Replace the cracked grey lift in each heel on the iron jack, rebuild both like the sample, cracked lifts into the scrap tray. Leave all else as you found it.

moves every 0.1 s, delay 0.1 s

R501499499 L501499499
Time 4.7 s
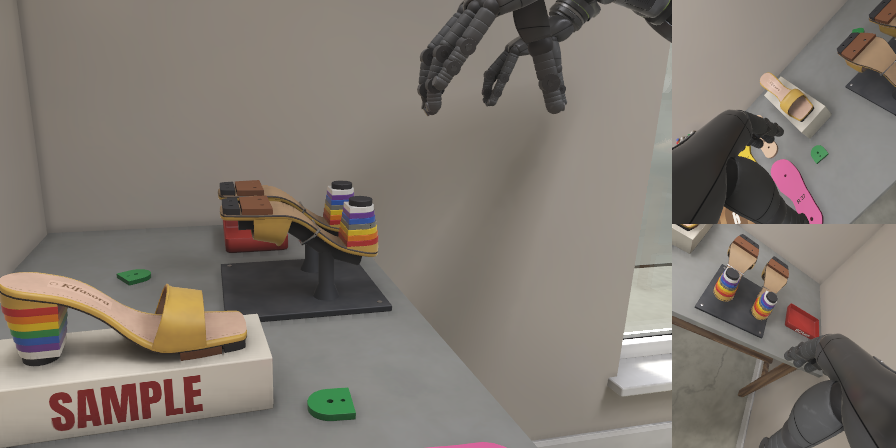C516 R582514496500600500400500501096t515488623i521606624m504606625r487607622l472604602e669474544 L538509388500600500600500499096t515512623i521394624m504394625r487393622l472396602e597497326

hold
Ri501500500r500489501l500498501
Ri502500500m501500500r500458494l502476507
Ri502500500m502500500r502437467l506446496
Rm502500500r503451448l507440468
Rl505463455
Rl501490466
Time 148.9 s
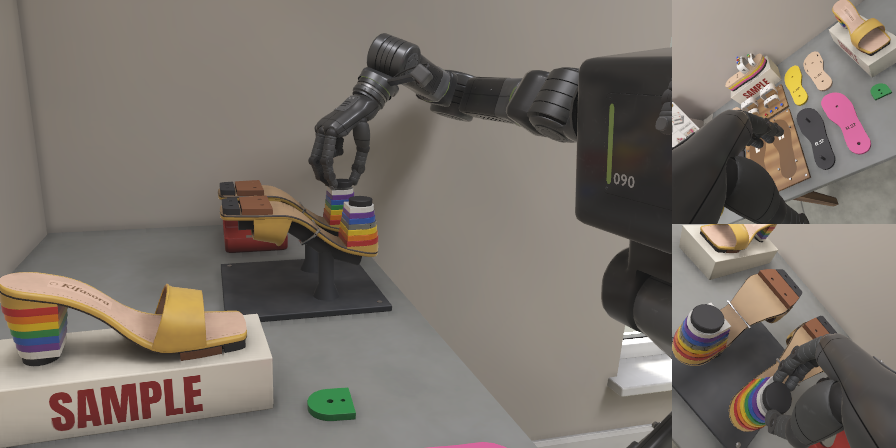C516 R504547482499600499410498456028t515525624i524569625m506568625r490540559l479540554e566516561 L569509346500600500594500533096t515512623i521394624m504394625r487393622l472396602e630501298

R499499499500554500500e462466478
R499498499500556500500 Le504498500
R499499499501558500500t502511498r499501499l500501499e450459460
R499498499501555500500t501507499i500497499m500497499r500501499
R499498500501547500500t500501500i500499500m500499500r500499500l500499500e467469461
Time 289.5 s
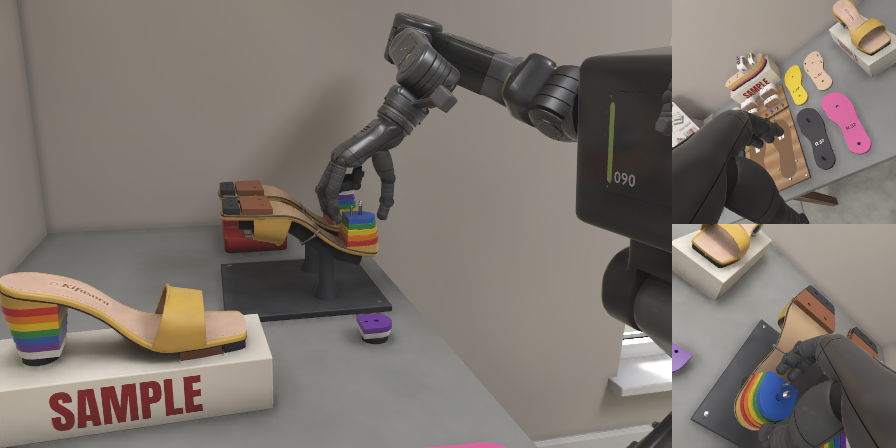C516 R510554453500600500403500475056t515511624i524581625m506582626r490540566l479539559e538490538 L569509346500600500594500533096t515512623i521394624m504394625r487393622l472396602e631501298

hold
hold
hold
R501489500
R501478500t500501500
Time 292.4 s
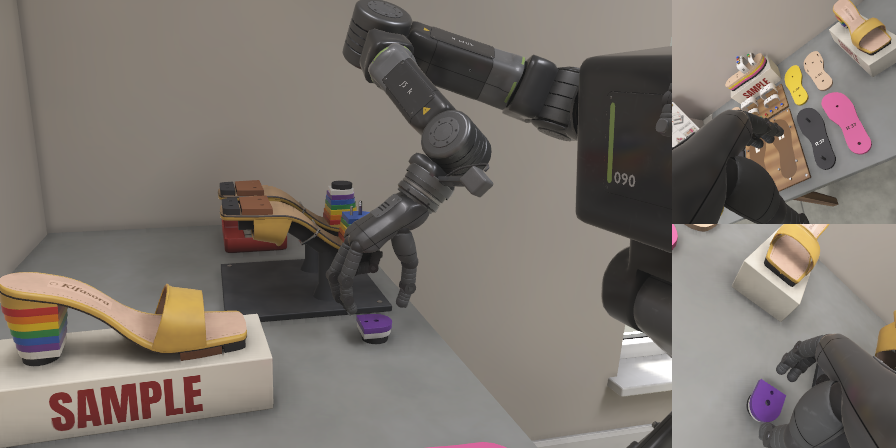C516 R515574420500600500402500478055t515512624i524581625m506582626r490540566l479539559e518490493 L569509346500600500594500533096t515512623i521394624m504394625r487393622l472396602e631501298

hold
R500507501500501500500
R500514501e497507493
R500516501500501500500
R500512501
R500506501
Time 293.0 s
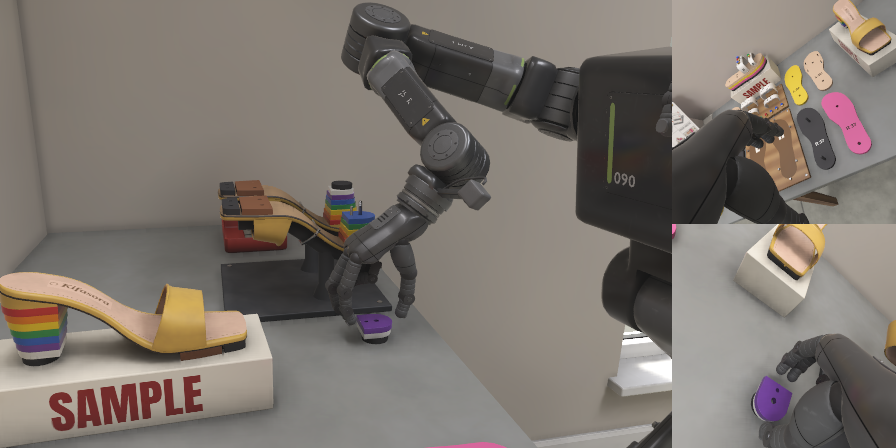C516 R515579420500600500402500479055t515512624i524581625m506582626r490540566l479539559e517492491 L569509346500600500594500533096t515512623i521394624m504394625r487393622l472396602e631501298

hold
hold
Rt500503500i500497500m500497500
Rt500505500i500495500m500494500
Ri500495500
Rt499504500i500495500m500494500
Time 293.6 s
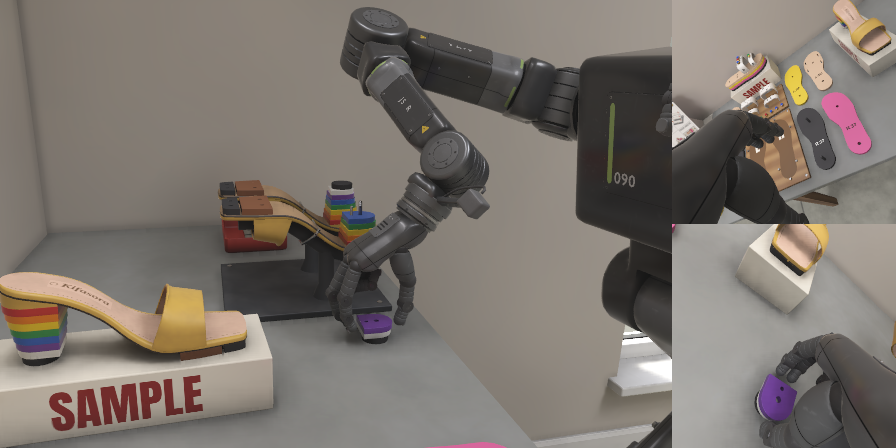C516 R515581420500600500402500479050t516514624i524579625m506579626r490540566l479539559e516493491 L569509346500600500594500533096t515512623i521394624m504394625r487393622l472396602e631501298

Rt499504500i500495500m500494500
Rt500504500i500495500m500494500
Rt500499500i500495500m500499499
Rt500501500i500499500m500498499
Rt500507499i499499500m500497499r500500499l500500499
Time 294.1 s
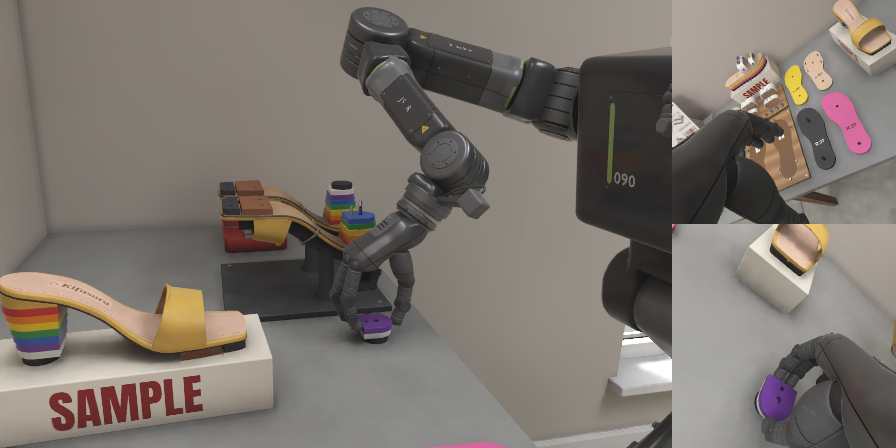C516 R515581420500600500402500479041t515516625i524572626m506572625r490540566l479539559e516493491 L569509346500600500594500533096t515512623i521394624m504394625r487393622l472396602e631501298

Rt501512498i499497499m500495499r500500497l500500497
Rt501513498i499495499m500494499
Rm500493498r500500497l501501497
Rt501512498i500494499r500500497
Rm500493498l501501498
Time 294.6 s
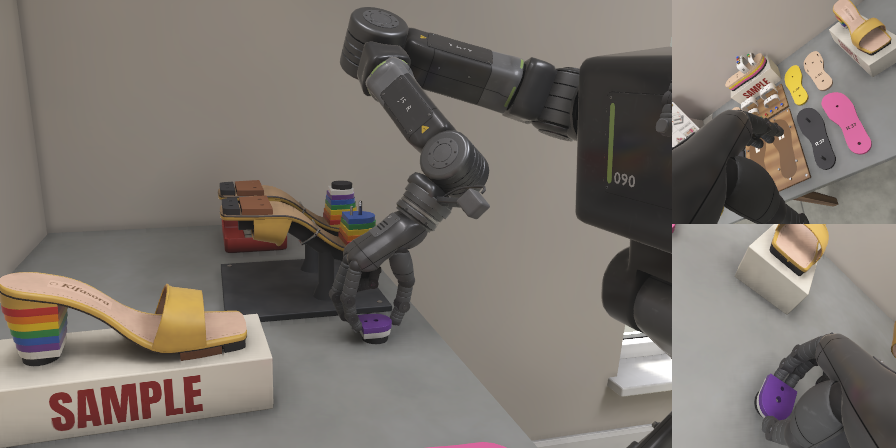C516 R515581420500600500402500479038t515519624i523572625m506572625r490540563l479540556e516493491 L569509346500600500594500533096t515512623i521394624m504394625r487393622l472396602e631501298

Rt500512498r500500497l500500498
hold
Rr500501497l500500498
R501498501
R501489502
R500476502r500501498l500501498
R499462505e510476515
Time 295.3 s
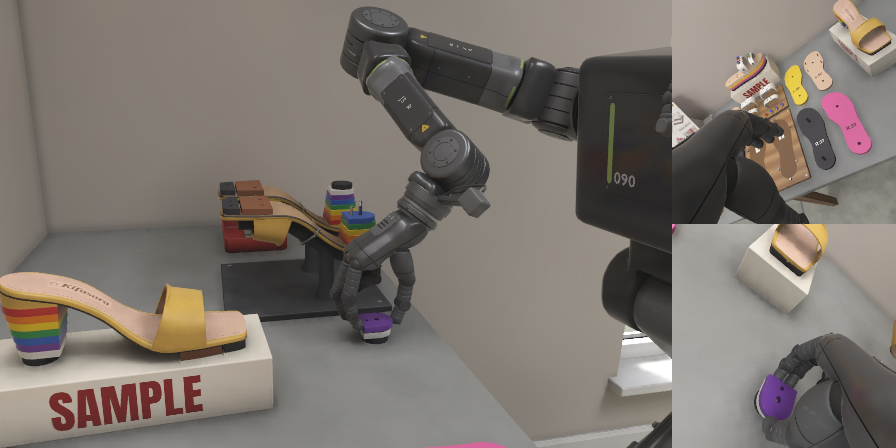C516 R515579421500600500402500479038t515519624i524572625m506572625r490541558l479541552e516492492 L569509346500600500594500533096t515512623i521394624m504394625r487393622l472396602e631501298

R500453510e515469522
R499448516t501512498r500501499e519469530
R498449522500499500500e521476538
R497453529e523483545
R496458536e526490549
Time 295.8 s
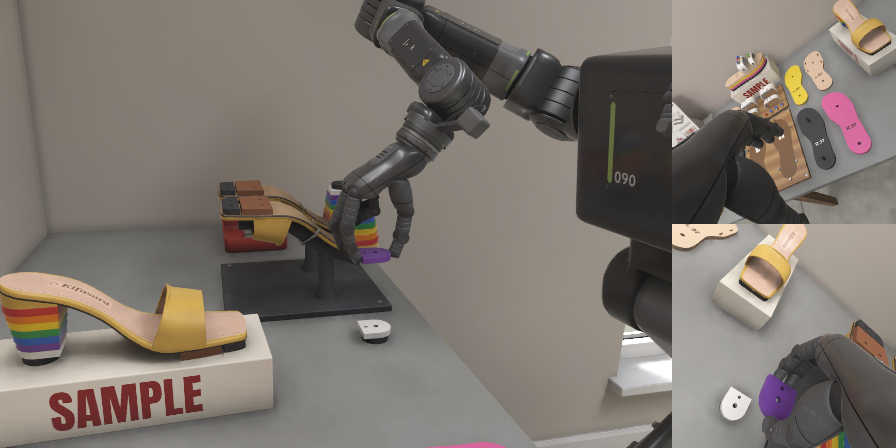C516 R514556426500600500402500479038t515519624i524572625m506572625r490542556l478542551e524479505 L569509346500600500594500533096t515512623i521394624m504394625r487393622l472396602e631501298

R495464542
R494473546
R494487544
R495500536
R497509522
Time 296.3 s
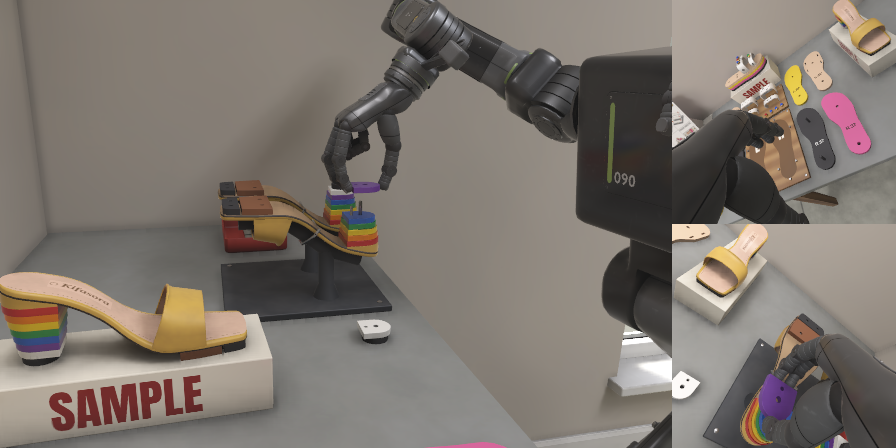C516 R511541449500600499402500478038t515519624i524572625m506572625r490542556l478542551e539483535 L569509346500600500594500533096t515512623i521394624m504394625r487393622l472396602e631501298

R498511510
R500509502
Re500498499
hold
hold
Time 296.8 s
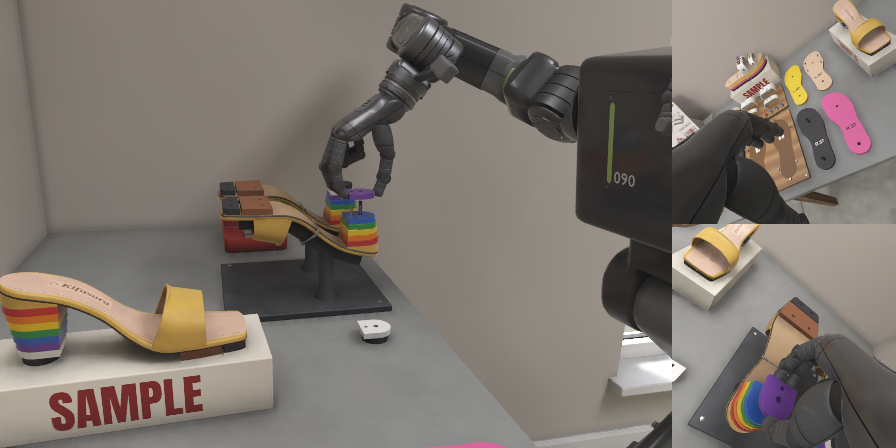C516 R510545453500600500402500478038t515519624i524572625m506572625r490542556l478542551e540486538 L569509346500600500594500533096t515512623i521394624m504394625r487393622l472396602e631501298

R500500501
R500502501
R500504501
R500504500
R500504500
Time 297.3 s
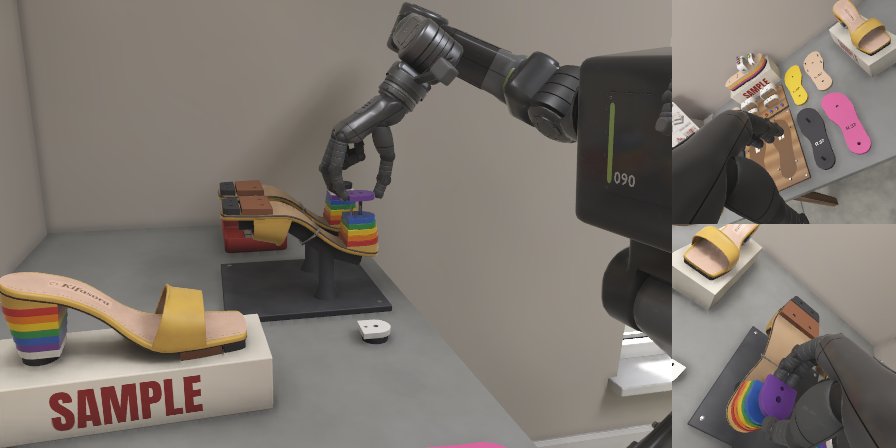C516 R510545453500600500402500478038t515519624i524572625m506572625r490542556l478542551e540486538 L569509346500600500594500533096t515512623i521394624m504394625r487393622l472396602e631501298

R500504500
hold
hold
hold
R500505501
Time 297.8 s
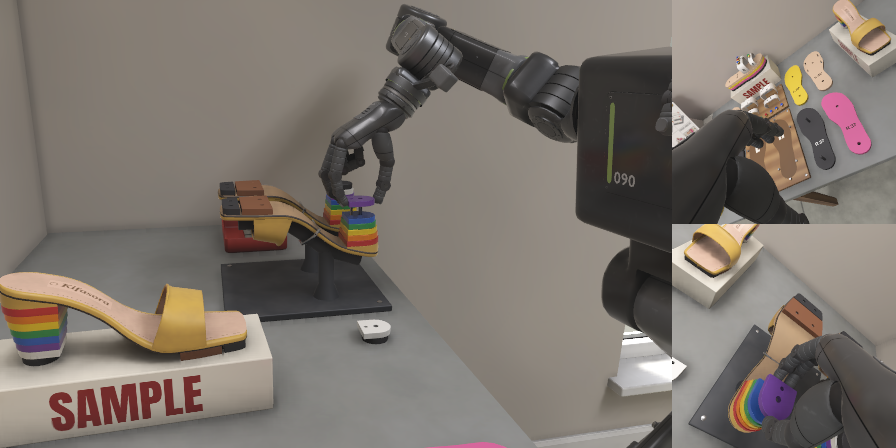C516 R510547453500600500402500478038t515519624i524572625m506572625r490542556l478542551e539487537 L569509346500600500594500533096t515512623i521394624m504394625r487393622l472396602e631501298

R501509501
R501510501
R500508501t500509499i499496500m500495499
Rt500503500i500499500m500498500
R500501501t500499500i500501500m500501500
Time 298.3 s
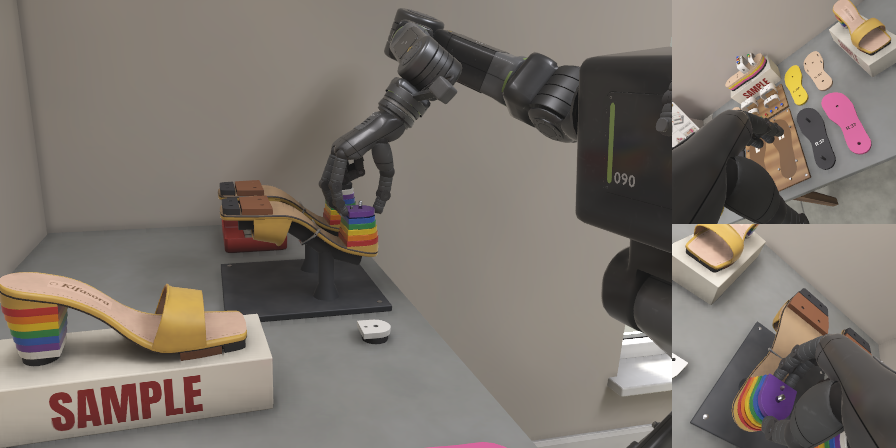C516 R510551453500600500402500478039t515518624i524572626m507572626r490542556l478542551e538488537 L569509346500600500594500533096t515512623i521394624m504394625r487393622l472396602e631501298

Rt500499500m500501500
Rt500498500i500502500m500502500
Rt500498500i500503500m500502500
Rt500495500i500507500m500507500r500499501l500499501
Rt500496500i500507500m500507500r500497503
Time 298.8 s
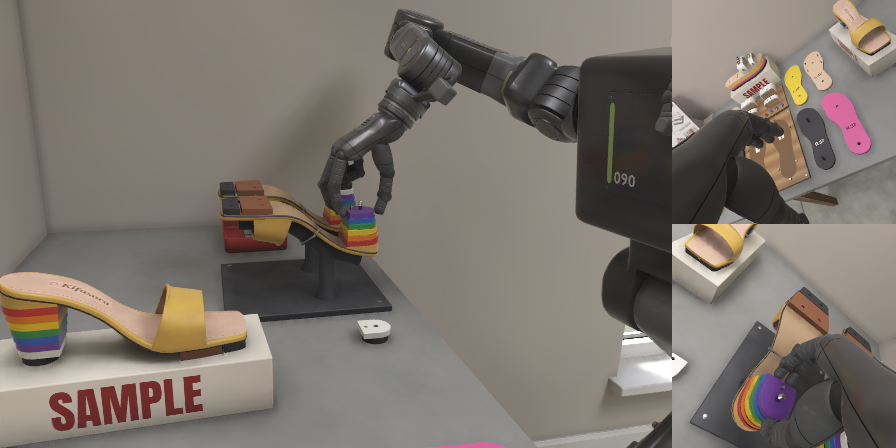C516 R510551453500600500402500478045t515515624i524575626m507575626r490542556l478542551e538488537 L569509346500600500594500533096t515512623i521394624m504394625r487393622l472396602e631501298

Rt500498500r500498506l500499504
hold
Rr500500503l501499506
Rr500500502
Rr500500502l501499504
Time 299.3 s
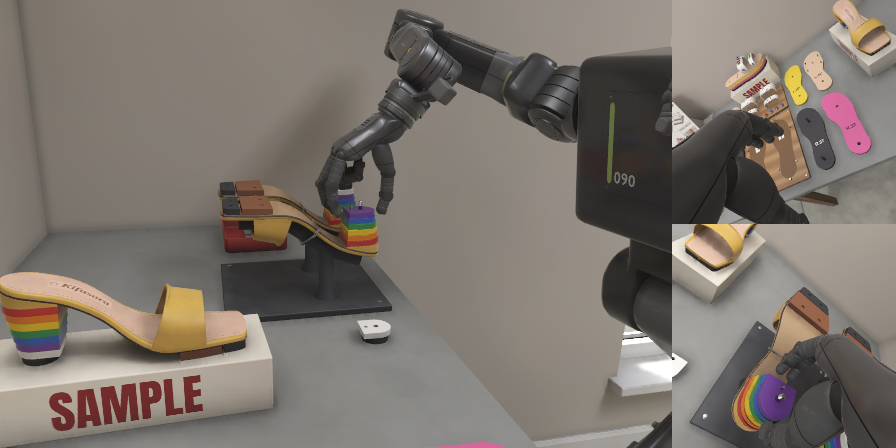C516 R510551453500600500402500478054t515512624i524581626m507581626r490540562l478540557e538488537 L569509346500600500594500533096t515512623i521394624m504394625r487393622l472396602e631501298

Rr500500502
Rr500500502
Rr500500502
hold
R500500500
R500500499
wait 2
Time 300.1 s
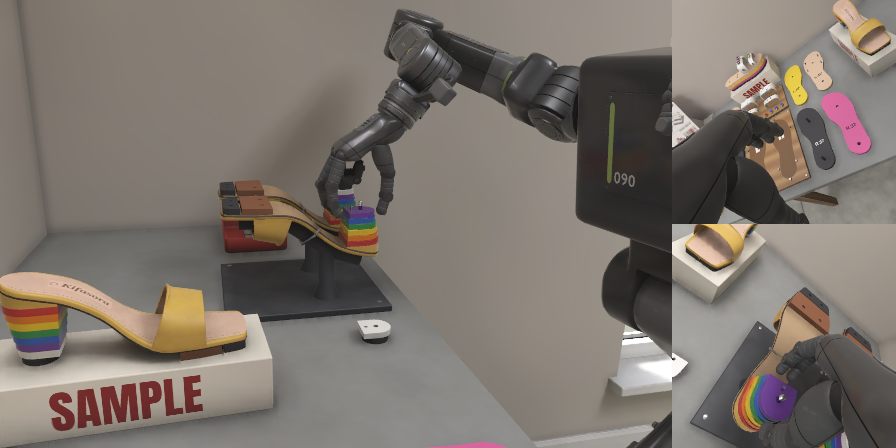C516 R510552453500600500402500478054t515512624i524581626m507581626r490540566l479539560e538488537 L569509346500600500594500533096t515512623i521394624m504394625r487393622l472396602e631501298

hold
R501489501
R501479500t500501500i499499500m500499500
R501474497e505487498
R501476492e502483492
R503485480
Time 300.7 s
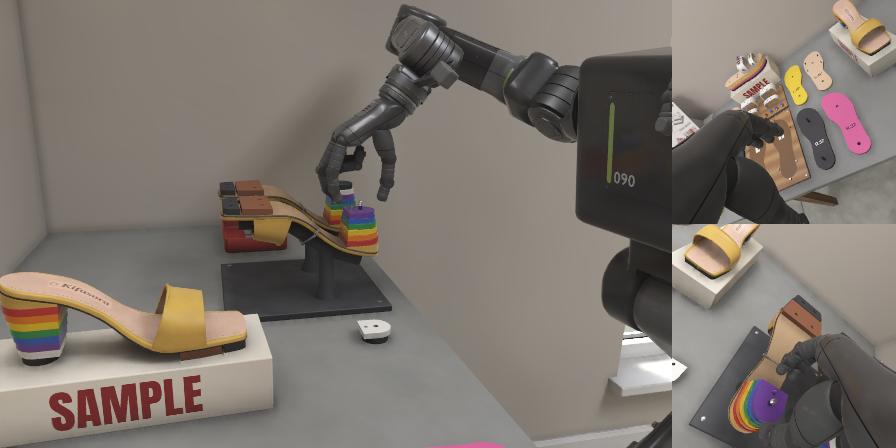C516 R510544452500600500402500478053t515513624i523580626m507580626r490540566l479539560e540484536 L569509346500600500594500533096t515512623i521394624m504394625r487393622l472396602e631501298

R505496467
R506510459
R506520456500501500500e474487446
R505530459e474496446
R505536464e476504449
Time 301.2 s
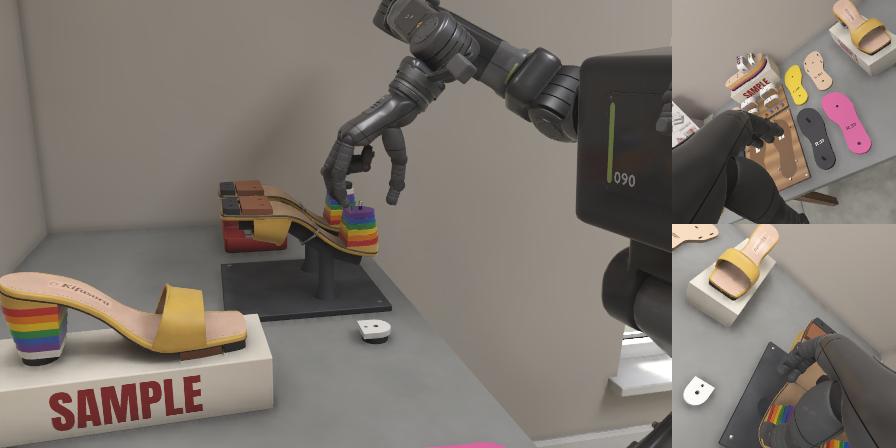C516 R513547434500600500402500479052t515513624i523580626m507580626r490540566l479539560e528477512 L569509346500600500594500533096t515512623i521394624m504394625r487393622l472396602e631501298

R505542472e478514455
R504544478499501500500e480521460
R503544486e483525469
R502540492e487523477
R501530497
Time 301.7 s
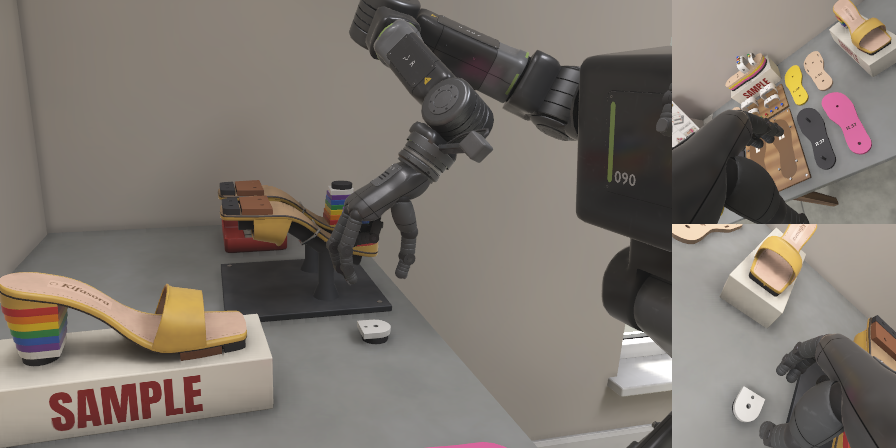C516 R515569421500600500402500480052t515513624i523580626m507580626r490540566l479539560e519486493 L569509346500600500594500533096t515512623i521394624m504394625r487393622l472396602e631501298

R500519500
R500508501
hold
hold
hold
hold
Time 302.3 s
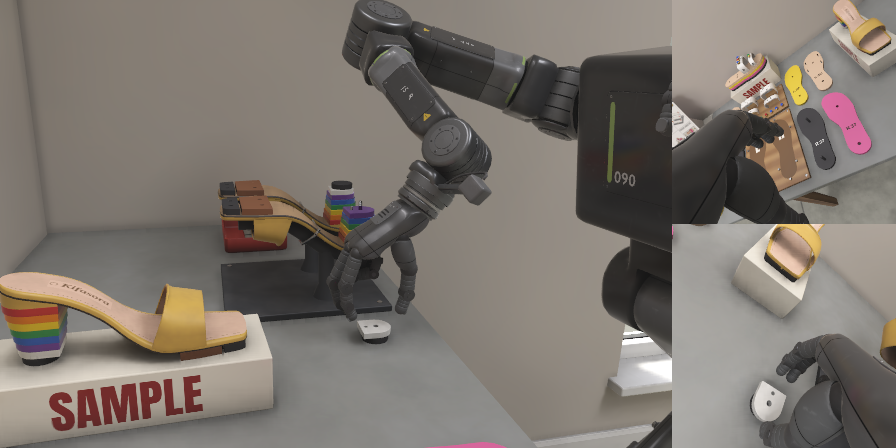C516 R515576420500600500402500480052t515513624i523580626m507580626r490540566l479539560e517490491 L569509346500600500594500533096t515512623i521394624m504394625r487393622l472396602e631501298

hold
R500498502
hold
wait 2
R500507502
R500514502
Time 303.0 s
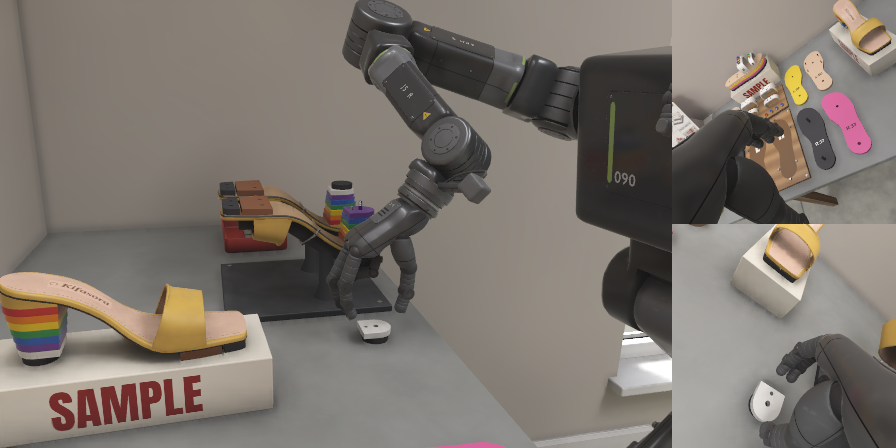C516 R515576420500600500402500480052t515513624i523580626m507580626r490540566l479539560e517490492 L569509346500600500594500533096t515512623i521394624m504394625r487393622l472396602e631501298

R500516502
R500512501
R500506501
hold
hold
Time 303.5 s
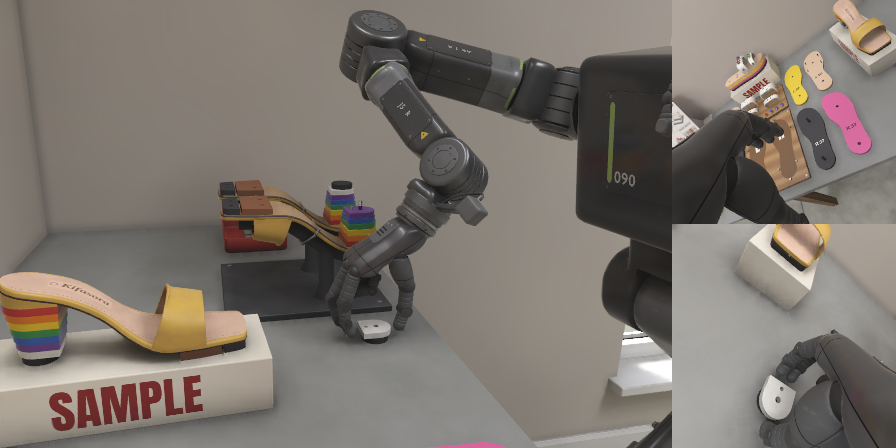C516 R514583421500600500402500480052t515513624i523580626m507580626r490540566l479539560e516495490 L569509346500600500594500533096t515512623i521394624m504394625r487393622l472396602e631501298

Rt500503500i500497500m500496500
Rt500505500i500495500m500494500
Ri500495500m500494500
Rt500504500i500494500m500494500
Rt500504500i500494500m500494500
Rt500504500i500494500m500494500
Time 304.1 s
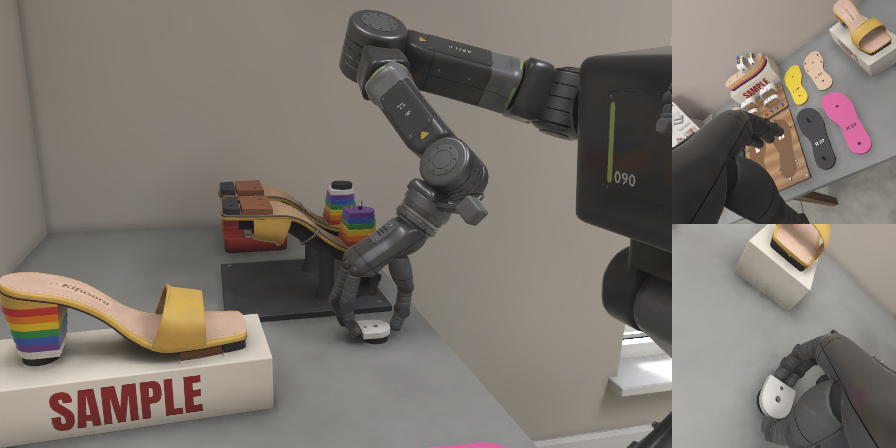C516 R514582421500600500402500480040t515518625i523573626m507572626r490540566l479539560e516494490 L569509346500600500594500533096t515512623i521394624m504394625r487393622l472396602e631501298

Rt499500500i500494500m500499500
Rt500504499i500498499m500497498
Rt500510498i500497499m499496498r500501498l500500498
Rt501515498i500496499m499494498r500500497
Rt501513498l501500497
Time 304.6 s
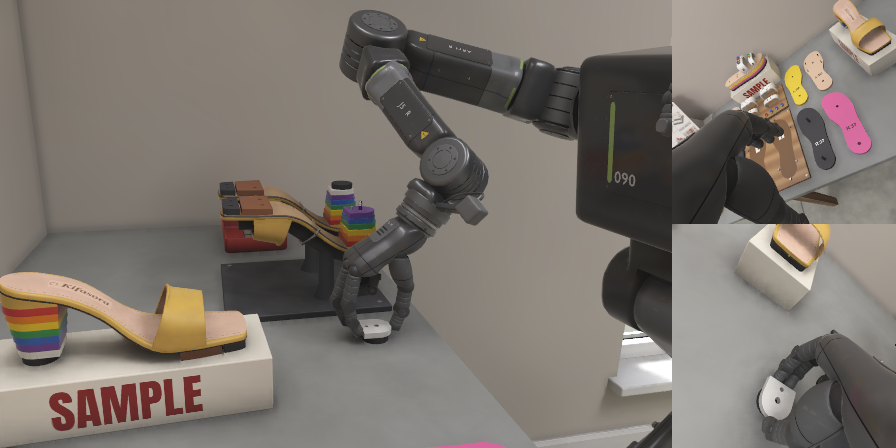C516 R514582421500600500402500480036t515519624i524570626m506570625r490540564l479539558e516494490 L569509346500600500594500533096t515512623i521394624m504394625r487393622l472396602e631501298

Rt501513498i499494499m500493498r500500497
Rt501512498r500500497l501501497
Rr500500497
hold
Rr500500497l500500498
hold
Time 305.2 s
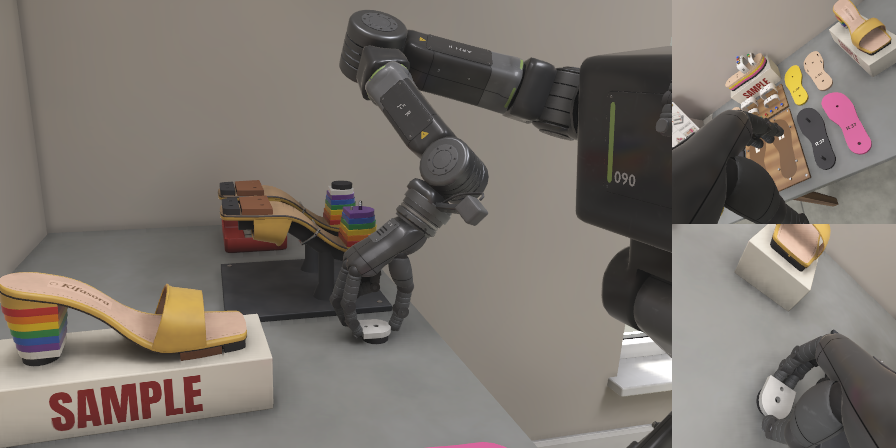C516 R514582421500600500402500480036t515520624i523570626m506570625r491540560l479540554e516494490 L569509346500600500594500533096t515512623i521394624m504394625r487393622l472396602e631501298

hold
R500488501r499501499l500501498e503490501
R500475502e507481505
R500460505e511473514
R500452510r500501499l500501499e514472524
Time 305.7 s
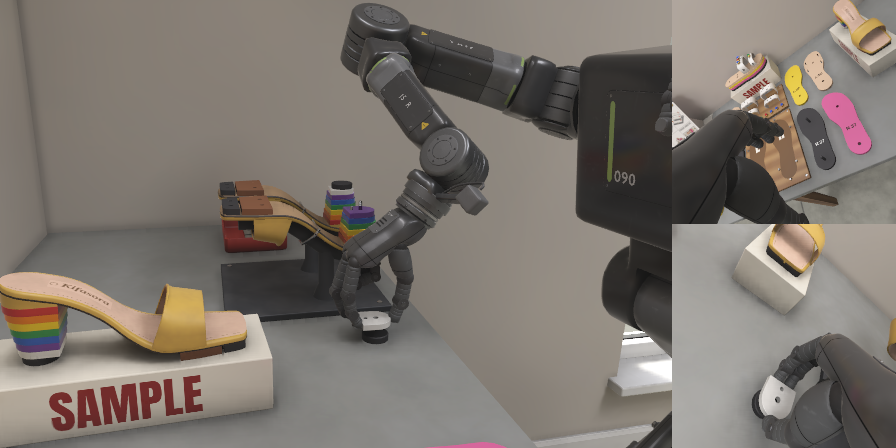C516 R514576421500600500402500480036t515520624i523570626m506570625r490541557l479541551e518488493 L569509346500600500594500533096t515512623i521394624m504394625r487393622l472396602e631501298

R498445515500499500500e519469532
R498448522e522472538
R497451529r500502499
R496455535500499500500
R495462541
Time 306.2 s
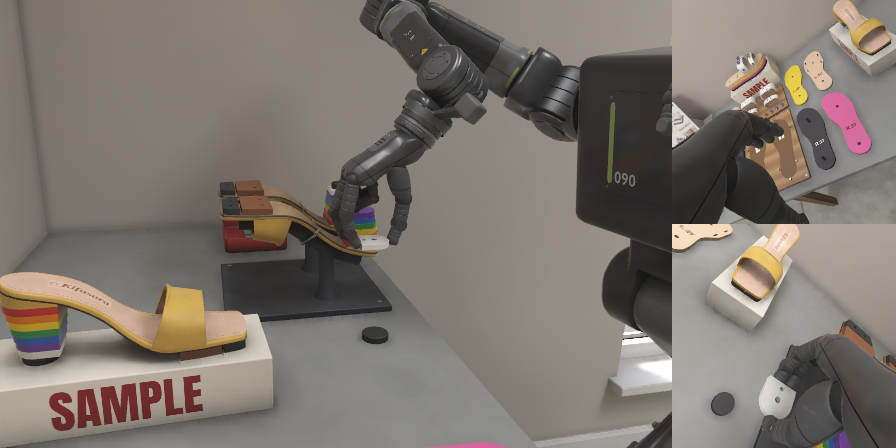C516 R513550431500600500402500479036t515520624i523570626m506570625r490542556l478542551e529476515 L569509346500600500594500533096t515512623i521394624m504394625r487393622l472396602e631501298

R494471545
R494484544
R495498538e521518540
R497509524501499500500
R499512510
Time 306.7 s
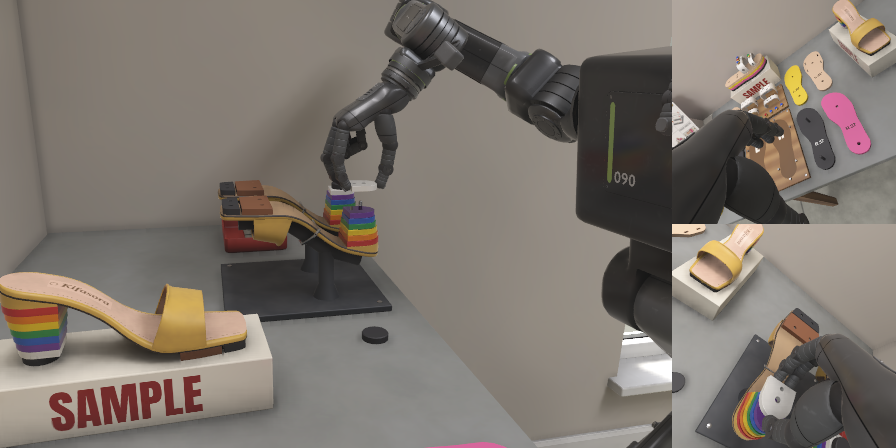C516 R510541452500600499402500478036t515520624i523570626m506570625r490543556l478542551e541483537 L569509346500600500594500533096t515512623i521394624m504394625r487393622l472396602e631501298

R500509502
hold
R500500500
hold
hold
hold
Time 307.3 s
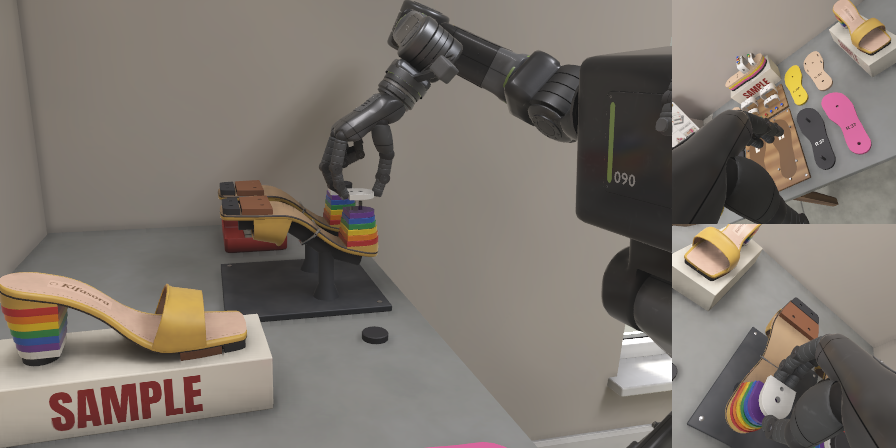C516 R510545453500600500403500478036t515520624i523570626m506570625r490543556l478542551e540485537 L569509346500600500594500533096t515512623i521394624m504394625r487393622l472396602e631501298

R500499499
hold
hold
hold
R500501501500499500500
R500503501500497500500
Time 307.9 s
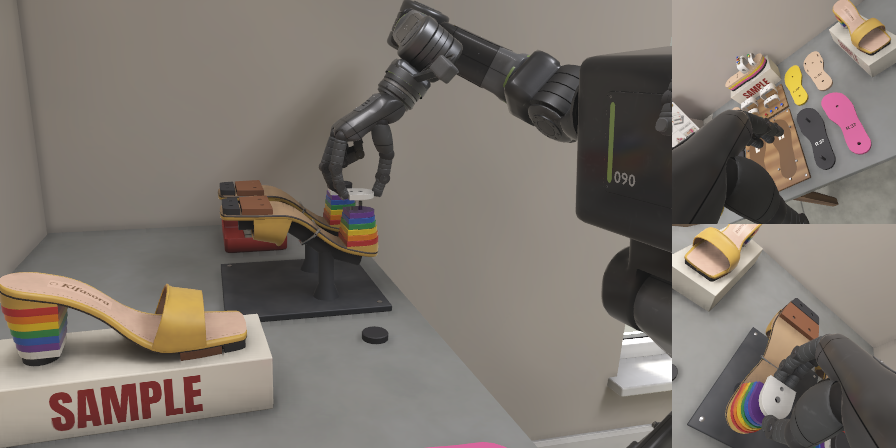C516 R510545453500600500403500477036t515520624i523570626m506570625r490543556l478542551e540485537 L569509346500600500594500533096t515512623i521394624m504394625r487393622l472396602e631501298

R500504501
R500504501
R500504501t500512498m500494499
R500504500
R500503500
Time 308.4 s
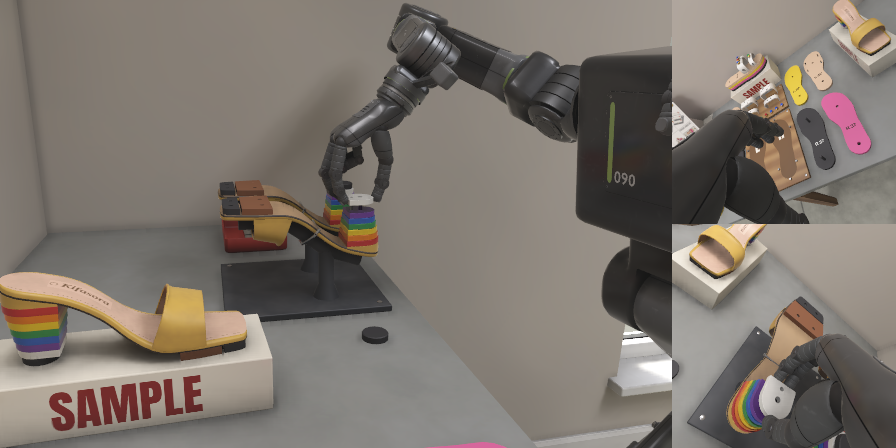C516 R510547453500600500403500475036t515520624i523570626m507570626r490543556l478542551e540486538 L569509346500600500594500533096t515512623i521394624m504394625r487393622l472396602e631501298

hold
hold
hold
R500503501
R500507501t501509499i500495499m500495499
R500506501t500503500i500498500m500498500
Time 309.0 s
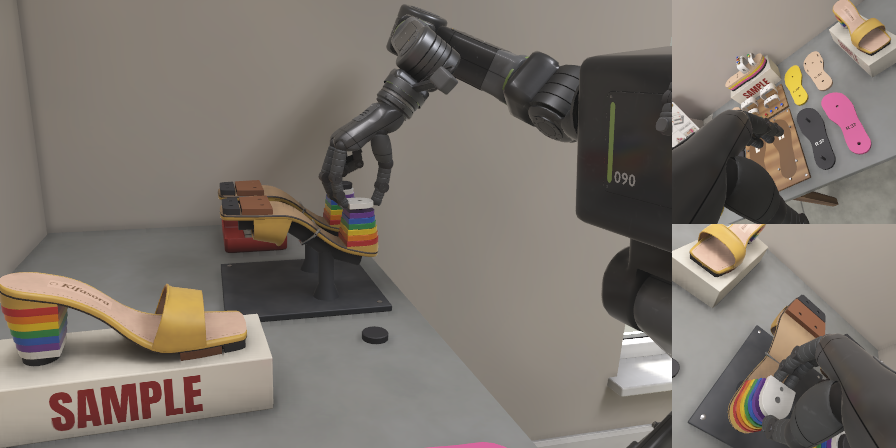C516 R510549453500600500403500475036t515519624i524570626m507570626r490543556l478542551e539487538 L569509346500600500594500533096t515512623i521394624m504394625r487393622l472396602e631501298

Rt500499500i500501500m500501500
Rt500499500i500502500m500502500
Rt500499500i500502500m500502500
R500500500t500498500i500503500m500503500
Rt500495500i500507500m500507500r500499501l500499501
Rt500495500i500507500m500508499r500499502
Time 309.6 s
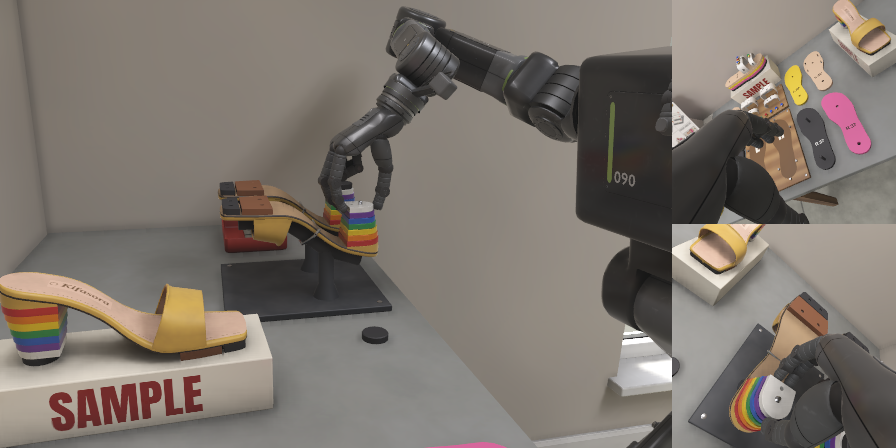C516 R510550453500600500403500475041t515517625i524573626m507573626r490543556l478542551e539487538 L569509346500600500594500533096t515512623i521394624m504394625r487393622l472396602e631501298

Rt500498500r500498506l500499504
Rr500499504l500499504
Rl501499506
Rm499500500r500498503
Rr500498503l501499504
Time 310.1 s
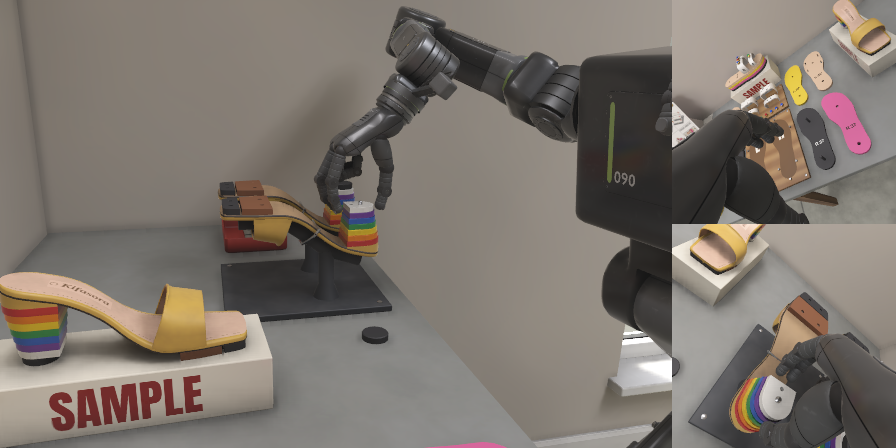C516 R510550453500600500403500475052t515513625i524580626m507581625r490541561l478540556e539487538 L569509346500600500594500533096t515512623i521394624m504394625r487393622l472396602e631501298

Rm500499500r500499503l500500502
hold
R501498500r500501501
R501490500r500501501
R501481499t500502500i500498500m500498500r500501501
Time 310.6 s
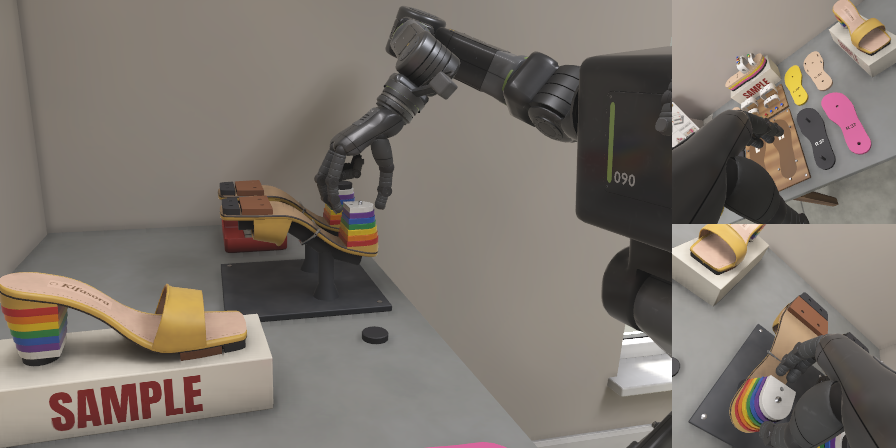C516 R510548453500600500403500475052t515513625i524580626m507580625r490540565l479539560e539487538 L569509346500600500594500533096t515512623i521394624m504394625r487393622l472396602e631501298

R501477495500498500500t500505499i500497499
R503480487500496500500t500502500i500498500e500485491
R505492473500494500500e490482478
R506503462500492500500e482483467
R507516457500491500500e476489460
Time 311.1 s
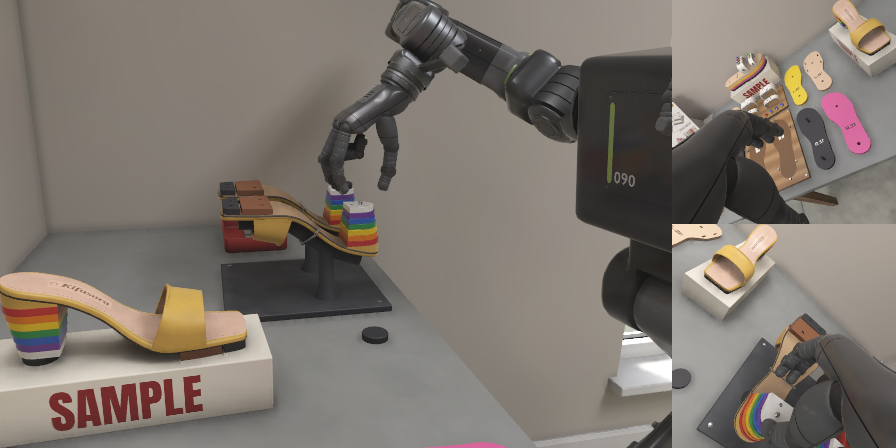C516 R511542445500600500405500469047t515516625i524577626m506578625r490540566l479539560e539481533 L569509346500600500594500533096t515512623i521394624m504394625r487393622l472396602e631501298

R506526458499491500500e475497459
R506534463499490500500e475506463
R506539469499490500500e477512465
R505543476500490500500
R503545481500490500500
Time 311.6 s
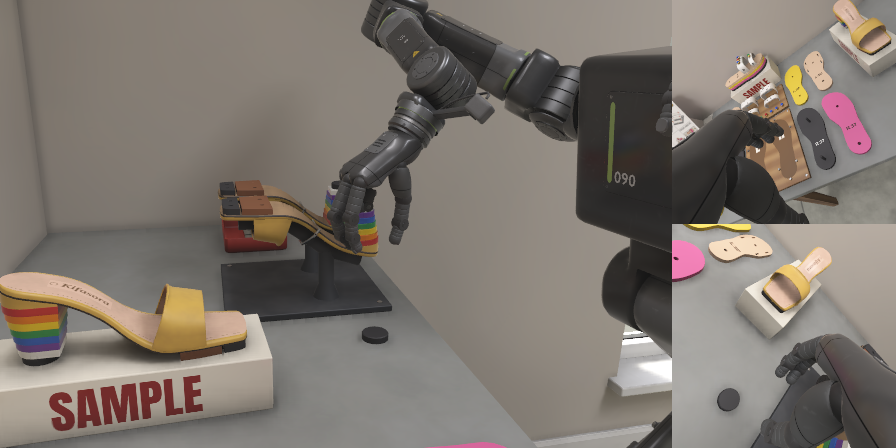C516 R514558426500600500412500453047t515516625i524577626m506578625r490540566l479539560e526481513 L569509346500600500594500533096t515512623i521394624m504394625r487393622l472396602e631501298

R502544488499491500500
R502539494499493500500e488524490
R502529498499495500500
R501518500499496500500
R500508501
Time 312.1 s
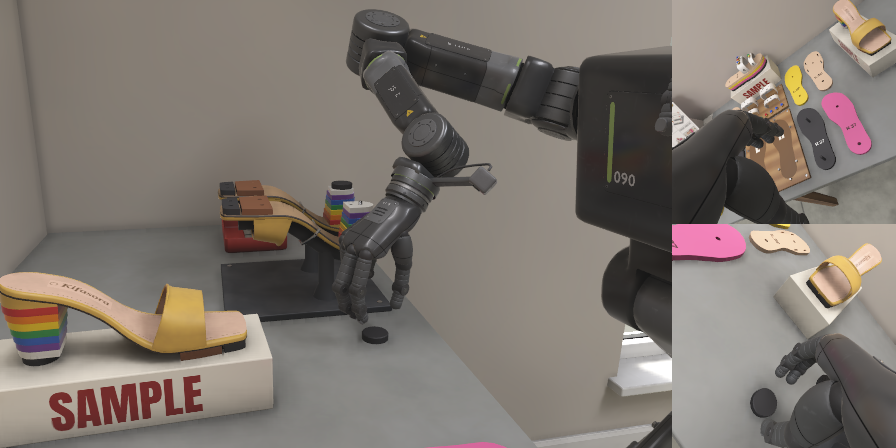C516 R515578420500600500419500441047t515516625i524577626m506578625r490540566l479539560e518494504 L569509346500600500594500533096t515512623i521394624m504394625r487393622l472396602e631501298

hold
hold
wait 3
R500498501
hold
hold
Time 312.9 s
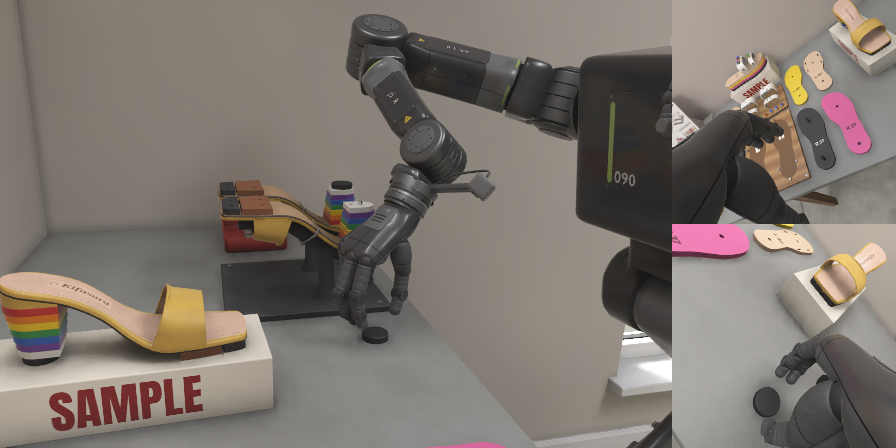C516 R515578420500600500419500441047t515516625i524577626m506578625r490540566l479539560e518494505 L569509346500600500594500533096t515512623i521394624m504394625r487393622l472396602e631501298

hold
R499508501
R498516500
R499517500
R500511500
hold
